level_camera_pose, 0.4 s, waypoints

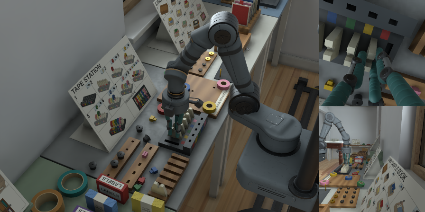R 51 1177 1155, -1 100 1, 59 1 -81, 19. Base. Camera 1232, -1 67 74, 100 1 0
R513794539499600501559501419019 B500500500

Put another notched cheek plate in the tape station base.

R513794539499600501560501420034
